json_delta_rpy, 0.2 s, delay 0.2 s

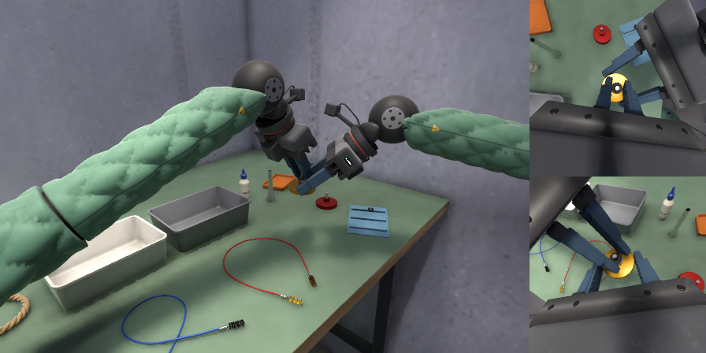R 788 34 126, 22 74 -63, 96 -29 -1, 55. L 790 37 148, 28 -43 -86, -84 -54 0, 19. Camera 172 168 387, 93 -8 -36, -10 -99 -4

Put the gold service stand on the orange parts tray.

{"right": {"grip": 0.41}, "left": {"position": {"x": 0.1, "y": 0.0, "z": -0.1}, "grip": 0.31}}
